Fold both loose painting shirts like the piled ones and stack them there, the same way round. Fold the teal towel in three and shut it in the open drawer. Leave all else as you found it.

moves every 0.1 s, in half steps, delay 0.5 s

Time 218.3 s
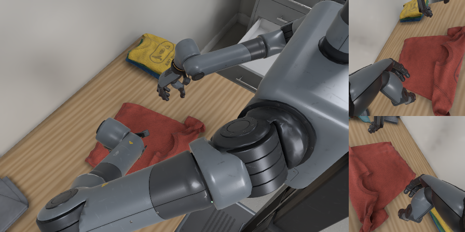C556 R509733421534594493407535515044t517517623i526577625m506577624r485577621e602663433 L466733358515594469538465414043t517483624i526423625m506423625r485423621e466627279

R503542476495530487500 L523542506487476493500
R504540482496528488500 L520540504489476492500
R506538486495526489500 L518538500490478494500
R505536488496518493500 L513534498494486496500
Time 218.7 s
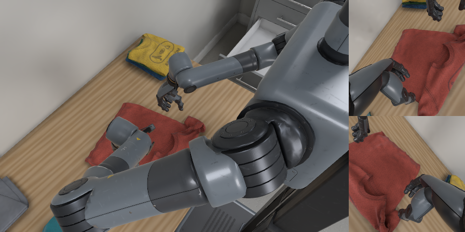C556 R509743414541589480418545534044t517517623i526577625m506577624r485577621e597669426 L473743360528589464551455427043t517483624i526423625m506423625r485423621e467635287

R507536492499508498500 L510534497497494499500
R507534492501504502500 L510532497501496502500
R508530494 L510528497501496502500
R507520492500502500500 L511520495
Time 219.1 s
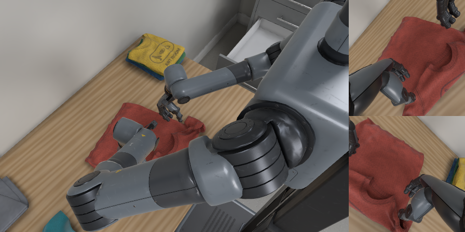C556 R510752408544584467432555549044t517517623i526577625m506577624r485577621e592673419 L478753361540584462560445442043t517483624i526423625m506423625r485423621e470643293

R507510492500502500500 L510510493500498500500e502502499
R511506490 L509506491e498498496
R512502489 L511502490
R512500489 L515500490
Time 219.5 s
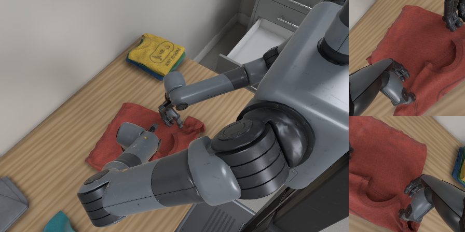C556 R511760406543582462439558554044t517517623i526577625m506577624r485577621e590674415 L481760361544582463563443448043t517483624i526423625m506423625r485423621e473648296

R514500488 L515500490
R516500487 L514500488
R514500488 L514500488
R512500489 L514500488
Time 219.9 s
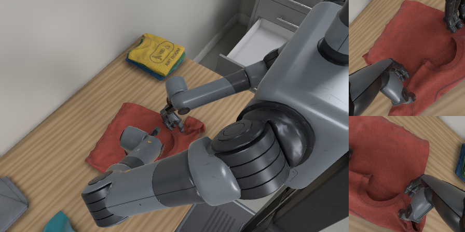C556 R513763404542582461439558555044t517517623i526577625m506577624r485577621e591675414 L483763360545582464564443449043t517483624i526423625m506423625r485423621e475650296

R512500489 L512500489
hold
hold
hold
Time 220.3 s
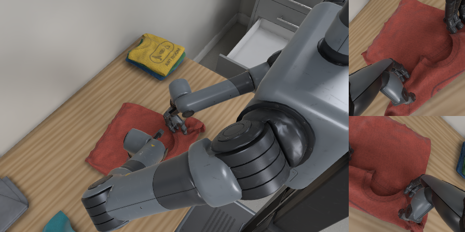C556 R516763402542582461439557555044t517517623i526577625m506577624r485577621e594675413 L486763357544582464564443449043t517483624i526423625m506423625r485423621e475650294

hold
L500500500501500502500
R504502498505500506500e509498504 L502500499505500506500
R505504497512500510500 L504502496510500511500
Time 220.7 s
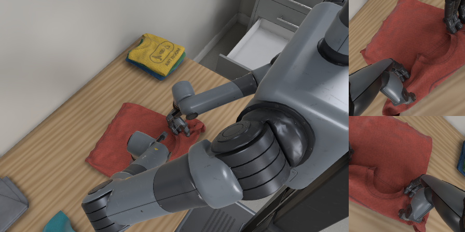C556 R518763399542582461439557555044t517517623i526577625m506577624r485577621e597676412 L489763355544582464564443449043t517483624i526423625m506423625r485423621e475650292

R506504495514500515500 L506504495514500515500
R506504495516500519500 L507504496516500519500
R508506494519500520500 L506504495517498521500
R508506494520502521500 L506504495518498522500
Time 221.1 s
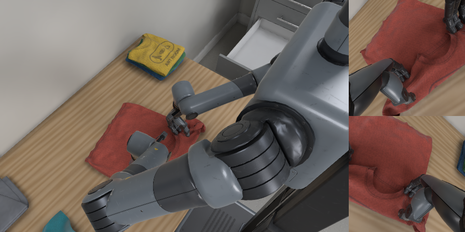C556 R518763400542582461439558555044t517517623i526577625m506577624r485577621e597676412 L489763356544582464564443449043t517483624i526423625m506423625r485423621e475650291

R508506494520502521500 L508506494518500522500e524518468
R508508494520500521500 L508506494520500521500e526518471
R506506495519500520500 L506506495519500520500
R506506495517500521500 L506506495516500519500
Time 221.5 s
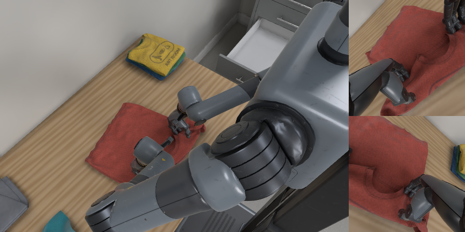C556 R519764399533589470434545560044t517517623i526577625m506577624r485577621e602676412 L489764355535589472570455444043t517483624i526423625m506423625r485423621e478652286

R504506496515500517500 L505506497513500518500
R505506497512500514500 L505506497512500514500
R502502499506500508500 L502504499508500507500
R502502499 L500500500
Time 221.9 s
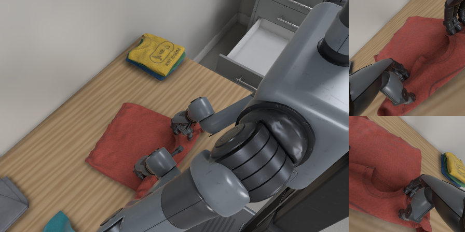C556 R520766399519597483429525566044t517517623i526577625m506577624r485577621e609676408 L490766354519597484576475440043t517483624i526423625m506423625r485423621e483656279

hold
hold
hold
Rt500505500i500495500m500495500r500495500 Lt500494500i499506500m500505500r500505500
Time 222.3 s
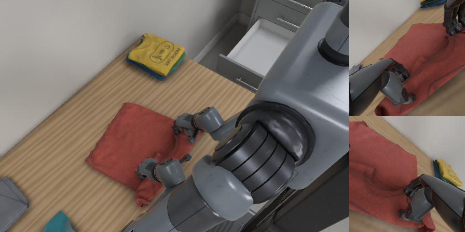C556 R521767398506600494427508568044t517517623i526577625m506577624r485577621e613676405 L491767354506600494578492438043t517483624i526423625m506423625r485423621e489660274

hold
Rt500505500i500495500m500495500r500495500 Lt500494500i499506500m500505500r500505500
Rt500504500i500495500m500495500r500495500 Lt500495500i499506500m500505500r500505500
Rt500503500i500495500m500495500r500495500 Lt500495500i499506500m500505500r500505500
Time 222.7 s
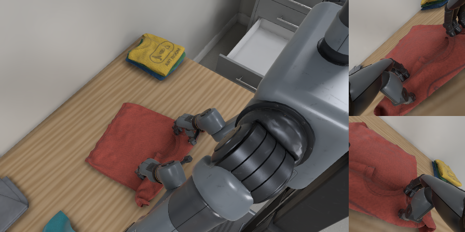C556 R521767398505600495427507568044t517517623i526577625m506577624r485577621e614676405 L491767354506600496578493437043t517483624i526423625m506423625r485423621e490660274

Rt500503500i500495500m500495500r500495500 L502500499t500495500i499506500m500505500r500505500
Rt500504500i500495500m500495500r500495500 Lt500495500i499506500m500505500r500505500
Rt500504500i499495500m500495500r500495500 Lt500495500i499506500m500505500r500505500
Rt500504500i499495500m500495500r500495500 Lt500494500i499507500m500505500r500505500
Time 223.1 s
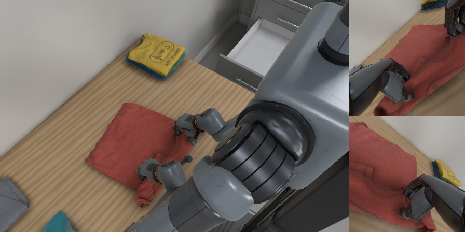C556 R521767398505600495427507568034t517522623i526571625m506572624r485572621e614676405 L491767354506600496578493437031t517477624i526429625m506429625r485428621e490660274

Rt500504500i499494500m500495500r500495500 Lt500494500i499507500m500505500r500505500
Rt500504500i499494500m500495500r500495500 Lt500494500i499507500m500506500r500505500
Rt500505500i499494500m500495500r500495500 Lt500493499i499508499m500506499r500505500
Rt500505500i499493500m500495500r500495500 Lt500493499i499509498m500506499r500505500
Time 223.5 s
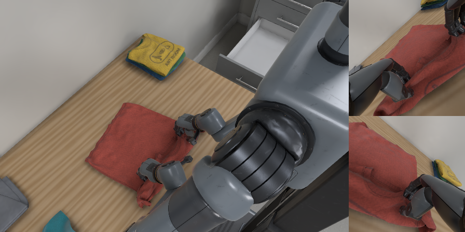C556 R521767398505600495427507568023t517526624i525565625m506565625r486565621e614676405 L491767354506600496578493437018t517471624i525437625m506435625r486435621e490660274

Rt500505500i499493500m500495500r500495500 Lt500492499m500506500r500505500
Rt500506500i499492499m500494500r500495500 Lt500497499i500504499r500505500
Rt500506500i499493498m500494500r500495500 Lm500506500r500505500
Rt500507499m500494499r500495500 Lt500495499m500505499r501506500
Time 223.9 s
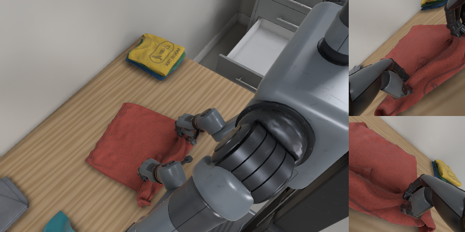C556 R521767398505600495427507568012t517530624i525559625m506559625r486559621e614676405 L491767354506600496578493437006t517465624i524444626m506442625r486441621e490660274

Rt500505499i500497499m500498499r500496500 Lt502478493i499512495m500505496
Rt502520493i499488495m500494496 Lt505463484i498521491m500509494
Rt504535484i498479490m500490494 Lt507454474i498527486m500513492
Rt506543475i498474486m500486492
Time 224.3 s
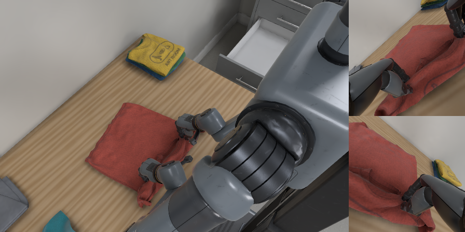C556 R521767398505600495427507568003t517534624i524553626m506554625r487553621e614676405 L491767354506600496578493437003t516465625i524446626m506446626r487447621e490660274

Rt506542476i498474486
R500500500
hold
R502500499 L499502498
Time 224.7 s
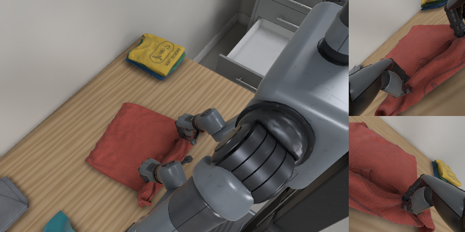C556 R521767398505600495427507568000t517536624i524551625m506551625r487548621e614676405 L491767354506600496578493437000t516463625i524447626m506446625r487452621e490660274

hold
Ri498473486
L502500499t507456475
hold
R502500499
hold
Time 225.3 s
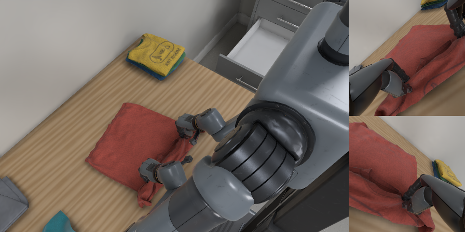C556 R521767398505600495427507568000t516538623i524551625m506552625r487548621e614676405 L491767354506600496578493437000t516463624i524447626m506446625r487452621e490660274

L501500497
hold
R501500497
L502502499
hold
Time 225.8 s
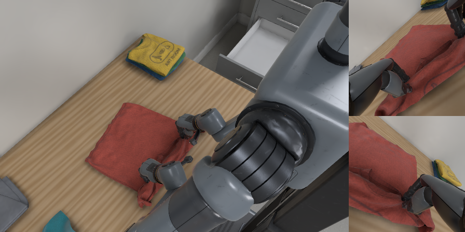C556 R521767397505600495427507568000t515538623i524551625m506552625r487548621e614676405 L491767354506600496578493438000t516462624i524447626m506446625r487452621e490660274

hold
hold
hold
hold
